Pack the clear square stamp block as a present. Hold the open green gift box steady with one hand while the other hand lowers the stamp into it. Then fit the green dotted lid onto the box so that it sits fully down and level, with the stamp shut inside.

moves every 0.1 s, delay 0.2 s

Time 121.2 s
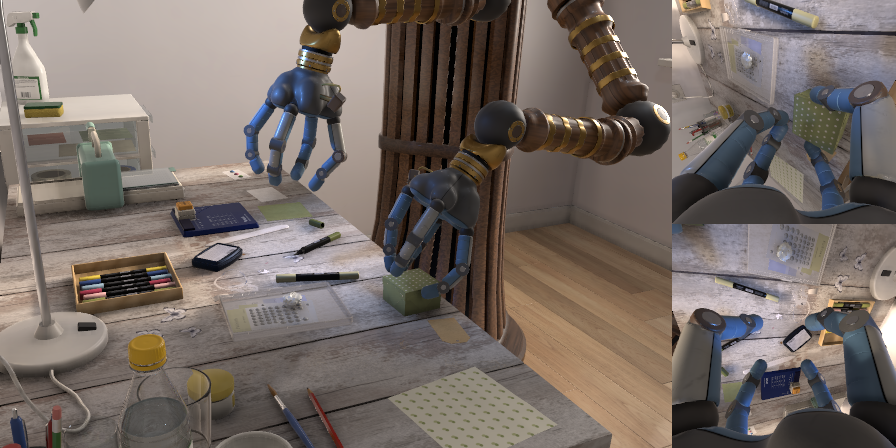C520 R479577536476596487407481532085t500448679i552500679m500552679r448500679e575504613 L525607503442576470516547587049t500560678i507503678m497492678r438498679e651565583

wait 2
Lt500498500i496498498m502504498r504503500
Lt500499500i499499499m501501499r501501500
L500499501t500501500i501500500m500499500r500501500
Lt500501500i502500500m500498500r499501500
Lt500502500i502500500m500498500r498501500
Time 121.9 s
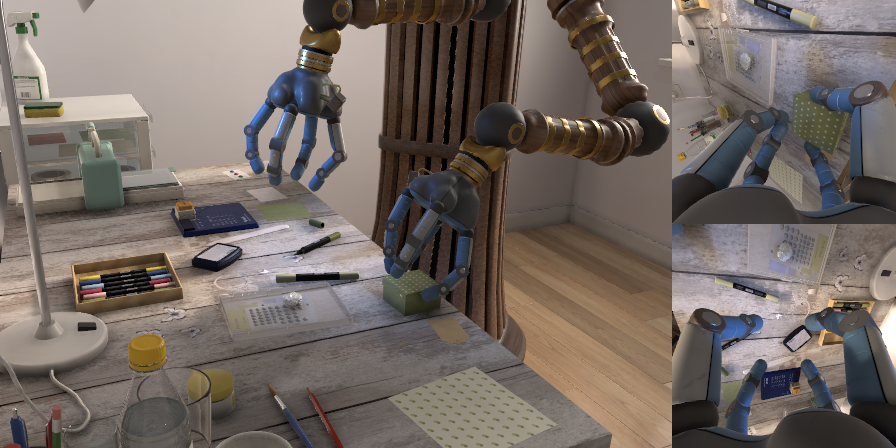C520 R479577536476596487407481532085t500448679i552500679m500552679r448500679e575504613 L525607503442576471516546587049t500560678i508504678m497492678r437497679e651566583

Lt500503500i502499500m500497500r497501500
Lt500506500i507499500m501493500r494501500
L499498502t500513501i519498501m502481501r489502500
L499495502t500516501i529498501m503472501r485502500
L500491501t500517500i536498501m502465501r483501500
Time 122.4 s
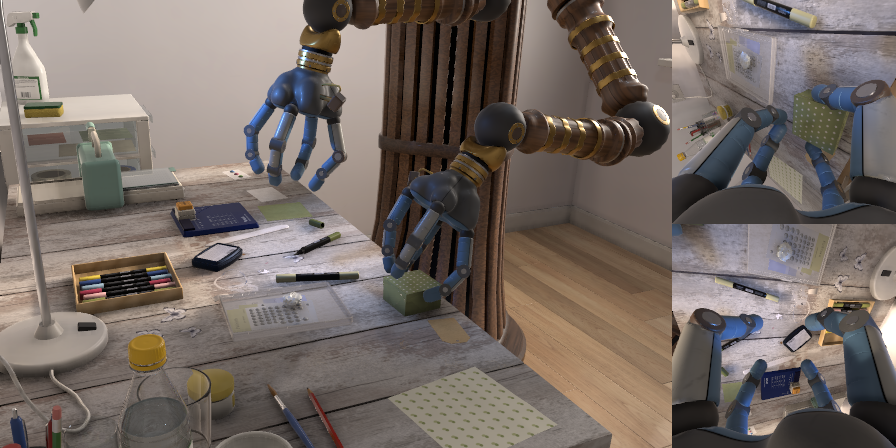C520 R479577536476596487407481532085t500448679i552500679m500552679r448500679e575504613 L525607503442576471517546587057t500564678i511503678m497488678r433498679e651566583

L502485501t500517500i538498501m501462501r483501500e504493494
L504479501i533499500m501466500e506491493
L509474501t500504500i527499500m501473500r495500500e508491494
L514471502t500498499r500500499e512490496
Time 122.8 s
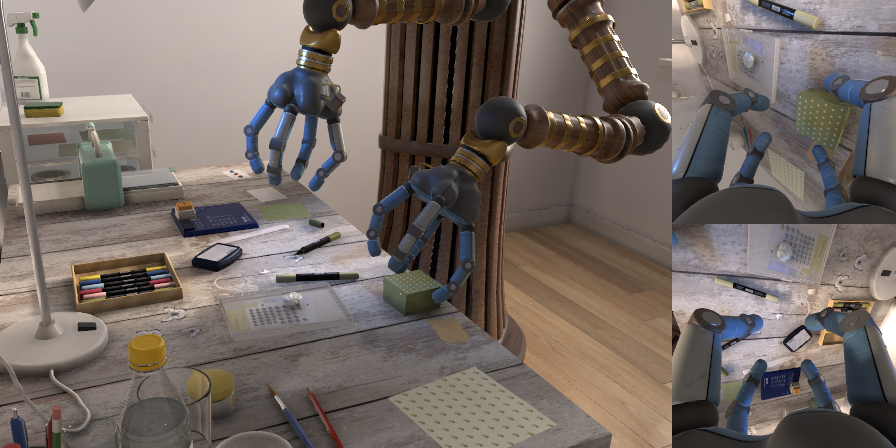C520 R479577536476596487407481532085t500448679i552500679m500552679r448500679e575504613 L526604503442576470516547587113t500585679i548501679m499452679r415500679e652565582

L521468502t500496500r503500500e517489498
L526467502t500496500r504500500e520489500
L528471502t500496500r504500500e520490501
L527475502t500496500r505500500e520491503
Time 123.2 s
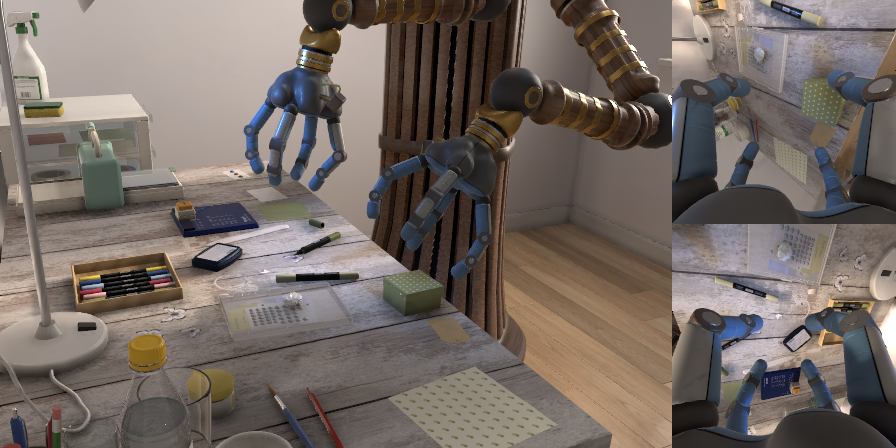C520 R479577536476596487407481532085t500448679i552500679m500552679r448500679e575504613 L532591503442576470516547587141t500587679i573500679m500426679r411500679e658560581

L524480502t500496500r505500500e517492503
L519485502t500496500r505500500e513494503
L513490502t500495500r505500500e508496502
L508493501t500495500r505500500e505497500
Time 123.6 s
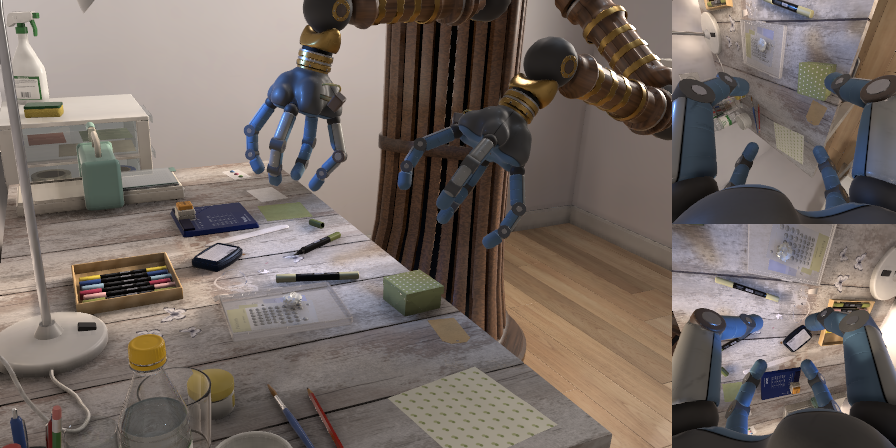C520 R479577536476596487407481532085t500448679i552500679m500552679r448500679e575504613 L544580504442576470516547587137t500583679i574500679m500426679r416500679e667557583

Lt500495500r505500500e502498499
Lr505500500
L500499501
hold
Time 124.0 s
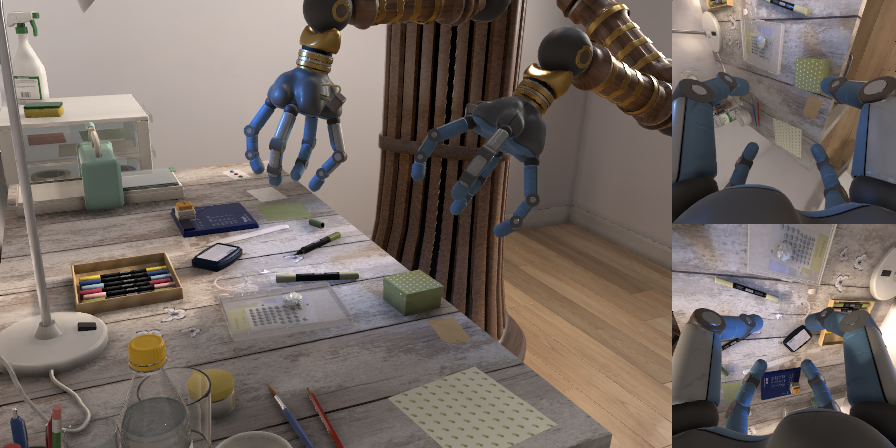C520 R479577536476596487407481532085t500448679i552500679m500552679r448500679e575504613 L548577504442576470516547587131t500577679i574500679m500426679r422500679e669556584

hold
hold
hold
hold
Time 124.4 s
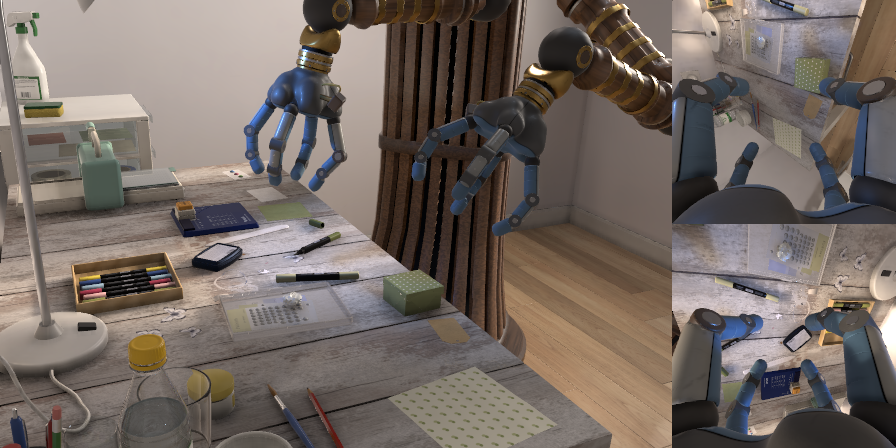C520 R479577536476596487407481532085t500448679i552500679m500552679r448500679e575504613 L548577504442576471516547587130t500575679i574500679m500426679r425500679e670556584

hold
hold
hold
hold
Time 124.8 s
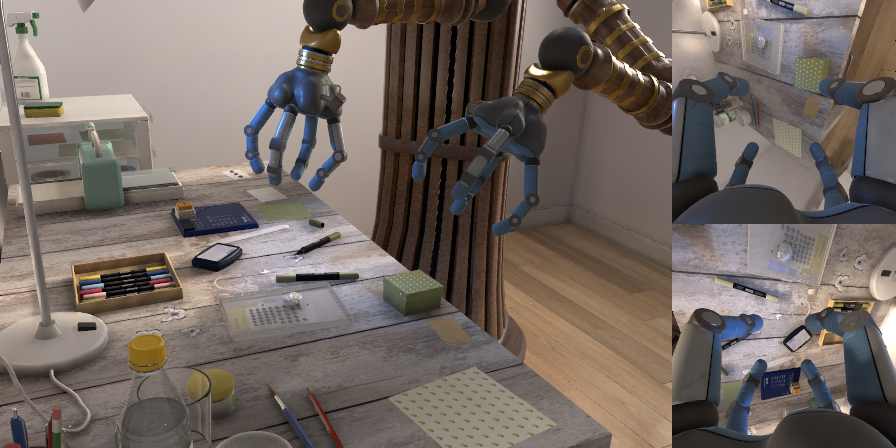C520 R479577536476596487407481532085t500448679i552500679m500552679r448500679e575504613 L548577504442576471516547587130t500575679i574500679m500426679r425500679e670556584

done
